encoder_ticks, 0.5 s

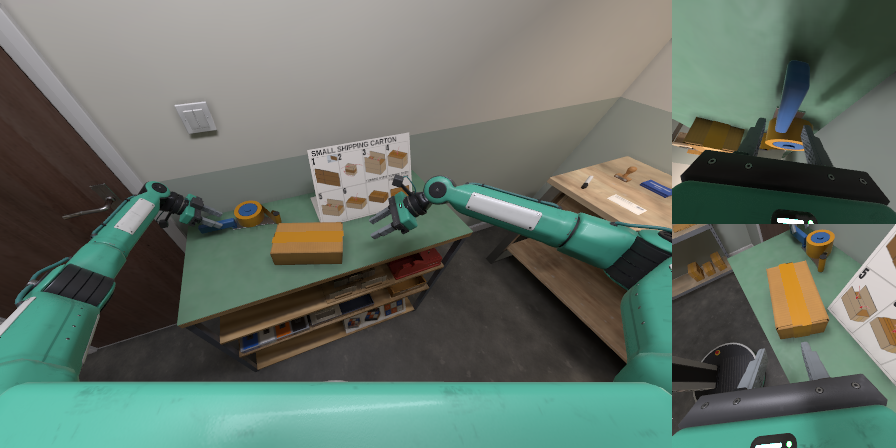R joints 69 49 -82 101 109 -51 -51, 580 -117 176, 1 71 -70, 100 -2 -1, 50. L joints 50 42 -40 44 97 -78 93, 721 453 59, 21 -62 -76, 95 32 -1, 53. Torso joints 752. Base. Head 0 48. Camera 136 1 691, 67 0 -75, 0 -100 0
2834,2610,1112,3198,3286,1468,1468,50,2620,2529,1588,2549,3157,1161,3106,53,752,0,0,2048,2048,2595

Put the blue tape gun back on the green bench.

2834,2610,1112,3197,3286,1467,1468,50,2668,2610,1586,2626,3189,1089,3167,53,751,0,0,2048,2048,2594
